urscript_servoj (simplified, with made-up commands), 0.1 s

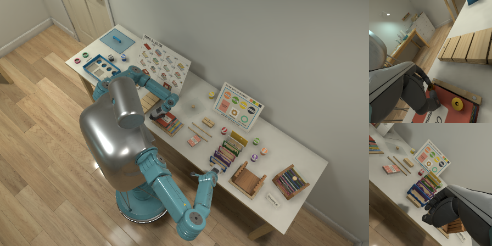R joints 35 102 -65 135 42 -28 47, 329 -361 972, 0 0 -100, 95 30 0, 11, tips 15 33 125, 22 60 126, 4 60 125. L joints 60 32 -91 92 87 -97 -133, 304 192 830, 0 0 -100, 97 -25 0, 10, tips 18 -29 106, 18 -64 108, 7 -44 63. Torso joints 380. Base. Camera -90 -664 2438, 28 40 -87, 82 -57 1
right: servoj([0.6038, 1.7763, -1.1313, 2.3588, 0.7244, -0.4860, 0.8133])
right: rq_move(225)
right: set_thumb([0.015, 0.033, 0.125])
right: set_index([0.022, 0.060, 0.126])
right: set_middle([0.004, 0.060, 0.125])
left: servoj([1.0404, 0.5638, -1.5961, 1.6022, 1.5132, -1.6857, -2.3153])
left: rq_move(229)
left: set_thumb([0.018, -0.029, 0.106])
left: set_index([0.018, -0.064, 0.108])
left: set_middle([0.007, -0.044, 0.063])
set_torso([0.380])
set_base([0.000, 0.000, 0.0000])

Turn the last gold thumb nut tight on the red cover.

right: servoj([0.6041, 1.7761, -1.1313, 2.3596, 0.7238, -0.4870, 0.8140])
right: rq_move(224)
left: servoj([1.0275, 0.5792, -1.5712, 1.5949, 1.5347, -1.6632, -2.2655])
left: rq_move(228)
left: set_middle([0.007, -0.044, 0.069])
